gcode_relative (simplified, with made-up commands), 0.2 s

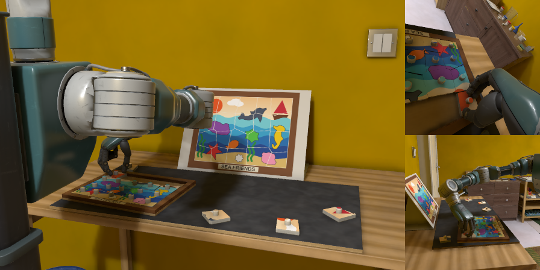R 533 140 39, 0 -1 -100, -63 78 -1, 27, tips 15 24 124, 24 66 125, 6 66 125, -10 41 61, -22 40 55. Base. Camera -539 -505 432, 92 31 -23, 31 -95 -2

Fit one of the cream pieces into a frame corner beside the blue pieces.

G91 G1 X0.0 Y-0.2 Z0.3 A0.0 B0.0 C0.0 S25.0
M100 (thumb) -0.1 3.4 0.0
M100 (ring) 0.1 -0.1 1.3
M100 (little) -0.5 0.1 1.0
